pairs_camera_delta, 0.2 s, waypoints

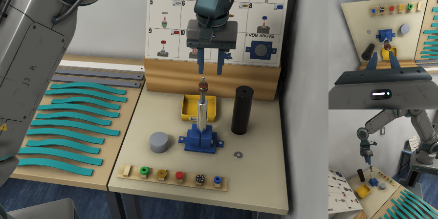R 114 -101 830, 6 73 68, -98 -8 17, 34. Base. Camera 762, -5 -73 -68

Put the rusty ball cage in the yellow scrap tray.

position x=-16 y=+15 z=+5 rotation rx=-0.2 ry=-0.2 rz=+0.2 | base forward=+0 left=+0 turn_left=+0.0
